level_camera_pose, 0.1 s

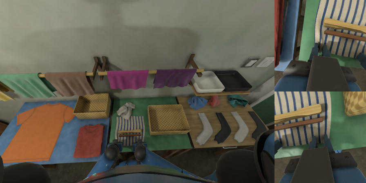R 16 887 193, -2 90 43, 100 0 5, 26. L -153 887 192, -2 90 43, 100 0 5, 18. Base. Head -3 52. Camera 1685, 0 78 62, 100 0 0
R504722298498590543600500505026 L462722298498590543600500505018 B500500500 E500500

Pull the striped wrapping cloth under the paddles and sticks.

R504722298498590543600500505016 L462722298498591542600500505013
